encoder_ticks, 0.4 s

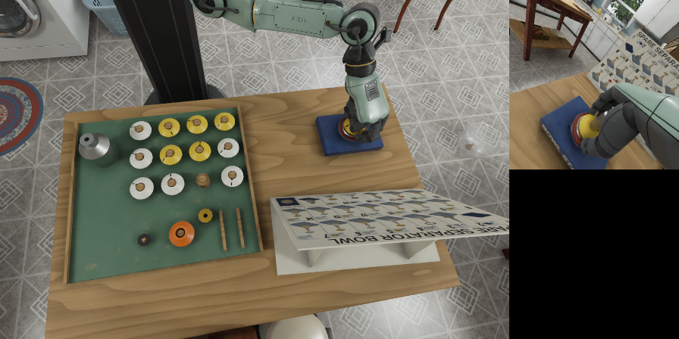R joints -58 29 74 -23 -74 39, 496 542 67, 0 0 -100, 95 33 0, 49, tips 19 21 149, 31 89 150, 8 89 150, -13 51 68. Torso joints 737. Base. Camera 821 172 707, -34 11 -94, 15 99 6
1392,2382,2888,1786,1204,2492,49,19,21,149,31,89,150,8,89,150,-13,51,68,737,0,0,2048

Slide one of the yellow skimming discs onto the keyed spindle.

1391,2383,2886,1782,1202,2499,50,19,20,149,31,90,150,8,90,150,-13,51,68,737,0,0,2048
